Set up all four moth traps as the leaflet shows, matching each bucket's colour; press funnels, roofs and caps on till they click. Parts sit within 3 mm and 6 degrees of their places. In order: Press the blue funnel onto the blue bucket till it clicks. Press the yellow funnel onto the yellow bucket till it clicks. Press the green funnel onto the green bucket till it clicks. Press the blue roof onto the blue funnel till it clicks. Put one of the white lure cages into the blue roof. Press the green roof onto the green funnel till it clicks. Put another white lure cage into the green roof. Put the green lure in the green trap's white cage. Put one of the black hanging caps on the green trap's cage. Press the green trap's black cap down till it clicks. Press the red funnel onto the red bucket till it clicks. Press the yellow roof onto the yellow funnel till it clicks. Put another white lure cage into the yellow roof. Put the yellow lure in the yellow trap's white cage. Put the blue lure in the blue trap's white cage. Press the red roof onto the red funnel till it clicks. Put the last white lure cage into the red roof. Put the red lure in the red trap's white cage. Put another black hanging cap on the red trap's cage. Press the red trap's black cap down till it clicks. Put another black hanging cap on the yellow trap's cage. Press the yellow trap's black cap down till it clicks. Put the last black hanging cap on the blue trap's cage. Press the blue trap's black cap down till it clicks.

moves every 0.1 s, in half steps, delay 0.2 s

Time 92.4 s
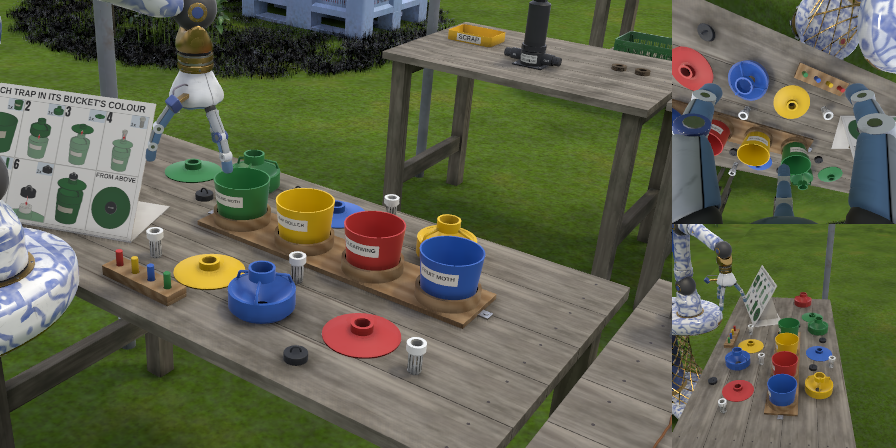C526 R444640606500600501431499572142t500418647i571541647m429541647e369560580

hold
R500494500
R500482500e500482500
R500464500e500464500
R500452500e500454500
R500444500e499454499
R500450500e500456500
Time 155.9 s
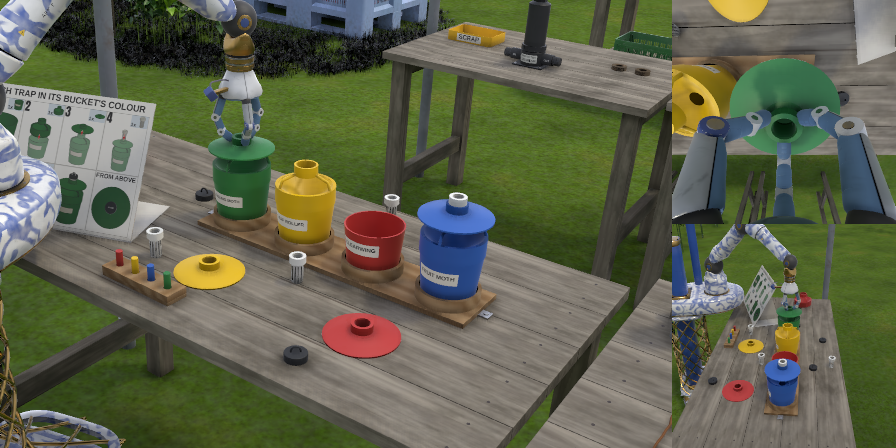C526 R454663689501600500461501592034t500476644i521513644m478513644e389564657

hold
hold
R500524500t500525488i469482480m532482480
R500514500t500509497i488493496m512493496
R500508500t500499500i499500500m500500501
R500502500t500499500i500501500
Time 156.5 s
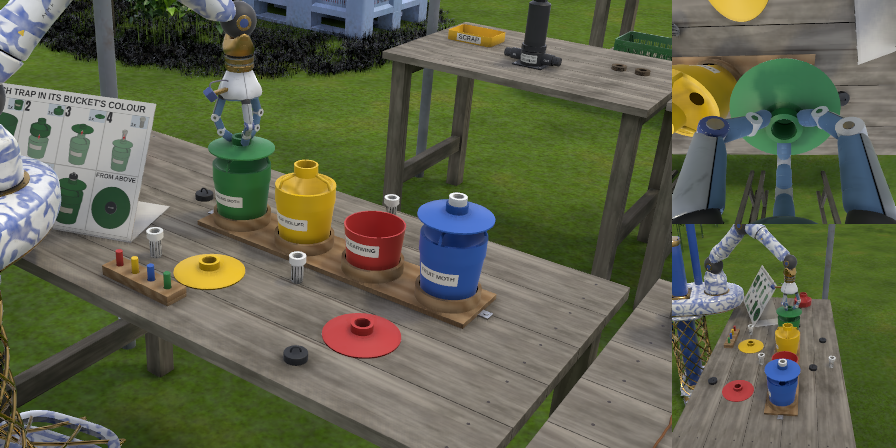C526 R454663689501600500461501592034t500476644i522513644m478513644e389564657

R500502500t500499500i500501500m499500500
Rt500499500i501501500m499500500
Rt500495500i504502500m496502500
R500500500t500492501i506503501m494503501
R500490500t500492502i506503502m494504501
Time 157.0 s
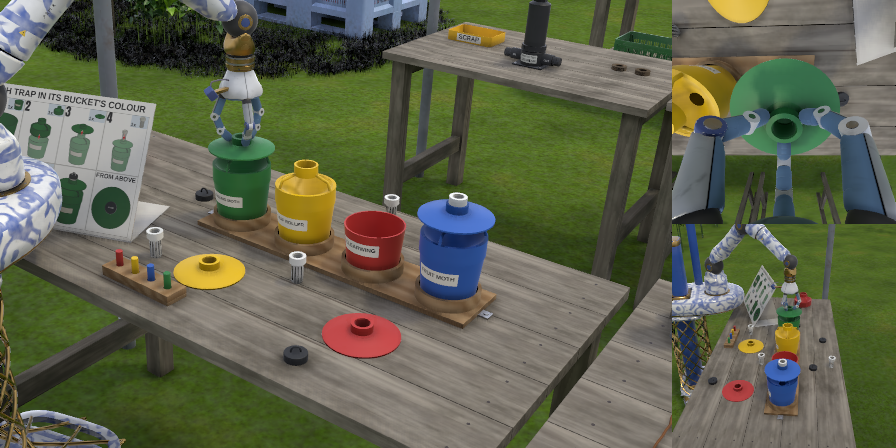C526 R454663689500600499461501592040t500473645i524515645m475514645e389564657

R500476500t500496502m496502501
R497456497t500498501
R492442491t500502500i499499500m502499500
R476446476t500504499i495497499m505497499
R459462461501502501500t500516495i480488492m520489493
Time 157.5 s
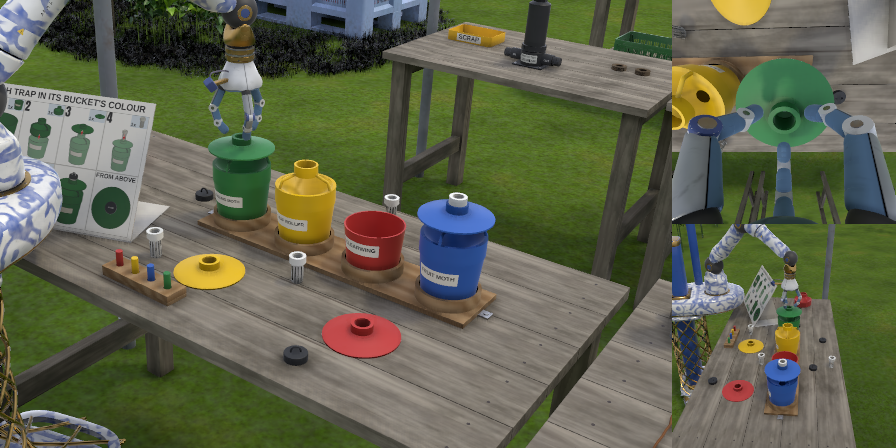C526 R454657689501600499461501592054t500465646i530518646m469518646e388562656

R440482441t500501500i499499500m501500500
R427502429500502500500t500512496i485491494m515491494
R422520423t500493503i509505504m491505504
R424538426499502501500t500495502m493504503
R430558431
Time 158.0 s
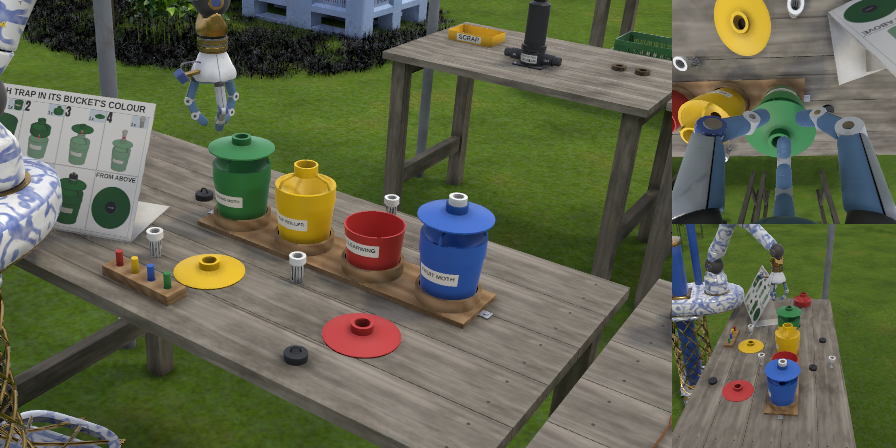C526 R440651675501600500462500593028t500476644i518510643m482510643e375551647

R438572437500502503500
R444580443
R448586447499502501500
R450590451
R454590456
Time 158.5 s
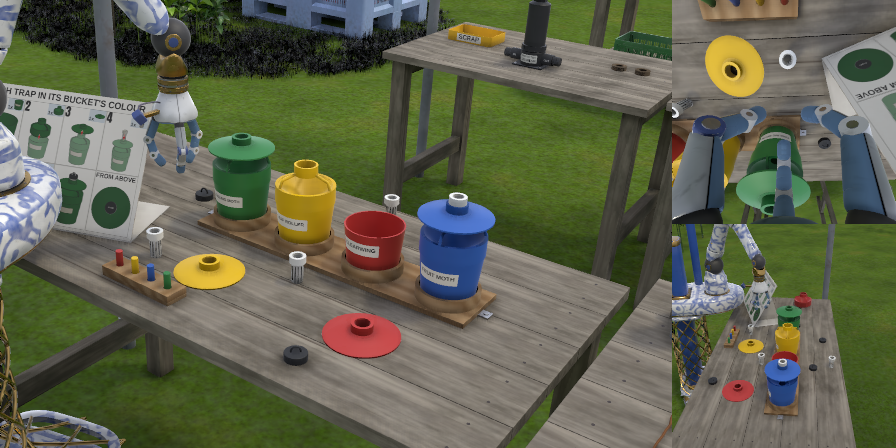C526 R423669658500600500464500593047t500468646i527515647m473516647e369547640

R464582463
R473570473500502500500
R483550486
R490534493
hold
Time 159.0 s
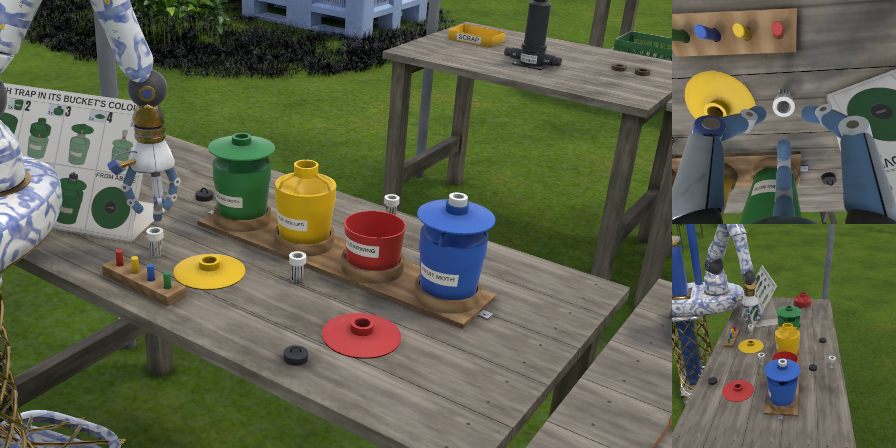C526 R414690648500600500465500594047t500468646i527516647m473516647e380552641

R500504500
hold
R500500500
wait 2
R503516500
R504530499t500503500i497499500m503498500
R504534499t500505500i496498500m505497500
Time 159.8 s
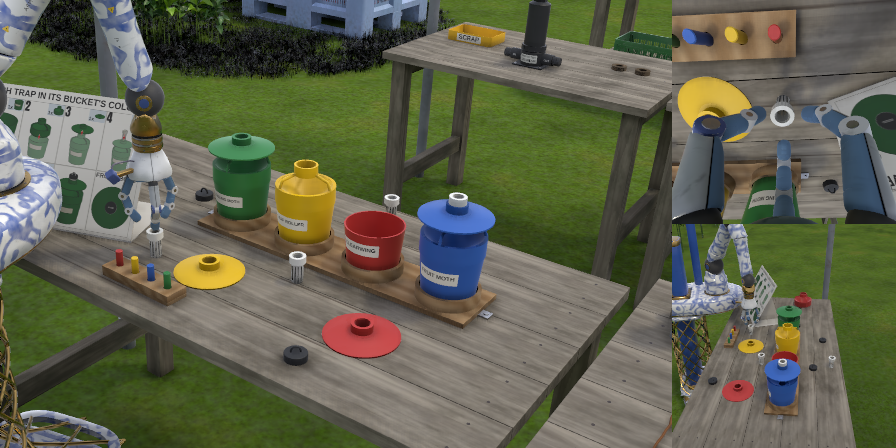C526 R413693647500600500465500594047t500468646i527516647m473516647e384555642

R503530500i496497500
R500520500t500505500i496497500m505497500
R500512500t500505500i496497500m504498500
Rt500503499i495498498m505497498
R500502500t500511496i485492493m515491493
